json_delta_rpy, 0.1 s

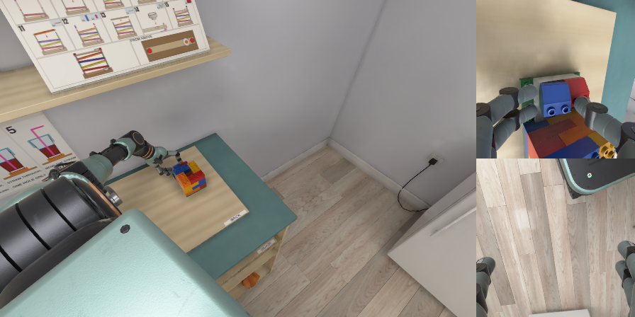R 248 -332 743, 0 0 -100, 34 94 0, 126, tips 0 -75 146, 12 74 147, -12 74 147. L 429 660 863, 49 -14 -86, 82 -25 51, 39, tips 0 29 146, 12 -28 147, -12 -27 147. Base. Head 39 48. Camera 113 51 1597, 53 42 -74, 63 -78 0

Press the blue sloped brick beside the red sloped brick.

{"left": {"position": {"x": 2.0, "y": -0.9, "z": 1.0}}}
